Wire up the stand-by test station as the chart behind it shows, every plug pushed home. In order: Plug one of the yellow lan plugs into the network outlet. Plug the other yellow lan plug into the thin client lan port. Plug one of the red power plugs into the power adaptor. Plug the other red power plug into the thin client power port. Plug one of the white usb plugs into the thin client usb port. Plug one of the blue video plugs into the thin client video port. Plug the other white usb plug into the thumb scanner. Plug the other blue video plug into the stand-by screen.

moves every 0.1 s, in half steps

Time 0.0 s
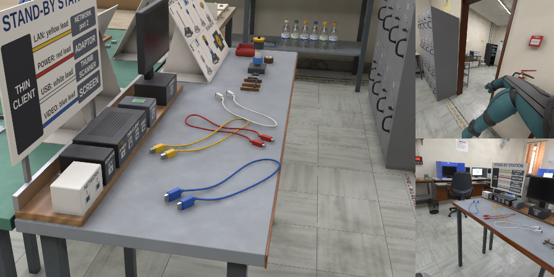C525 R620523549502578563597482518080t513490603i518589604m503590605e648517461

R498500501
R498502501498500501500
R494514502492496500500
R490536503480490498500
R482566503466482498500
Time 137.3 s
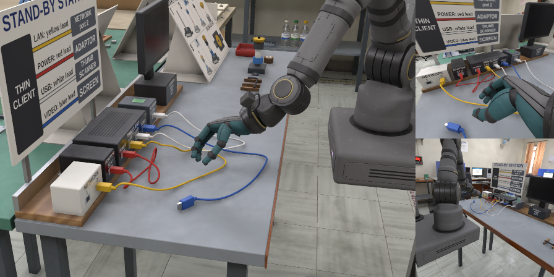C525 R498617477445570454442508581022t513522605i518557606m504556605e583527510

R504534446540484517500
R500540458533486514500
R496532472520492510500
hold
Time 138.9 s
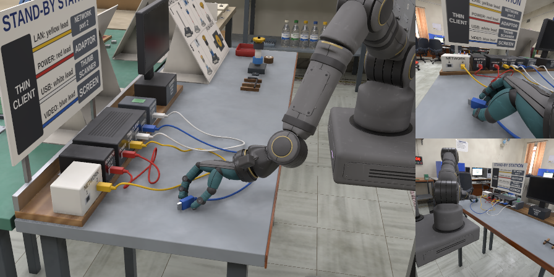C525 R492633463442574465436486575022t513522605i518557606m504556605e574543495

R498504501
hold
Rt500500499
hold
Rt500504500i500496500m499498501
Ri500494499m499496500
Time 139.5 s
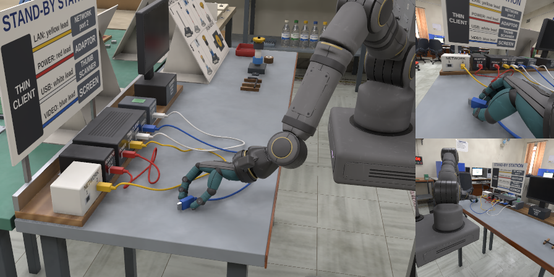C525 R492633464442574465436486575019t513524604i518555606m504556605e574543495

Rt500504500i500494499m500496500
Rt500505500i500495500m500495500
Rt500505500m500495500
Ri500496500m500495500
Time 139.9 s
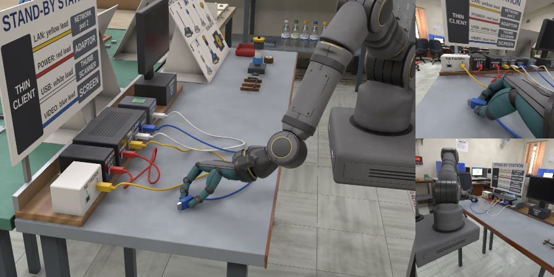C525 R491632464442573465436485575011t513528605i518550606m504553606e574543495

Rt500499500i500500499m500494500
Rm500494499
Rm500493499
Ri500501500m500493499
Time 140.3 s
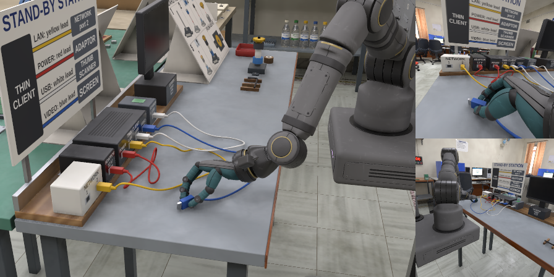C525 R491632464442573465436485575010t513527605i518550605m504549606e574543495

Ri500502501
R502504499499498498500m499493499
Rt500505499i500499500m499497499
R502506499t501511497i499494498m500495497
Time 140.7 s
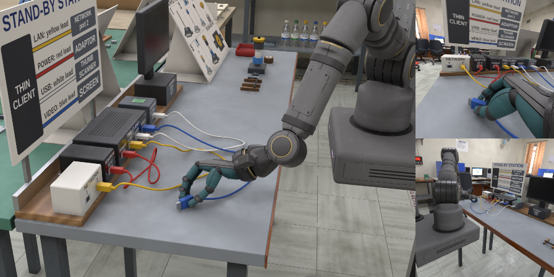C525 R491632464442573465436485575009t513528605i518551605m503548607e574543495

Rt501517494i499490496m500493496
Rt501517494i499490496m500492496
R503502501m500491496
R502486506
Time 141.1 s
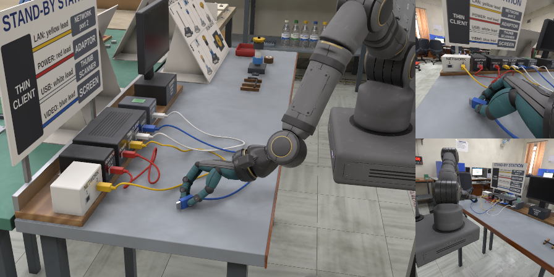C525 R491632464442574464435485575006t513530604i517550605m503548606e574543495

R502466512497500499500
R499444528490504497500m501492497
R501432544481510494500t500511496i500494498m501495498
R500436559469514490500
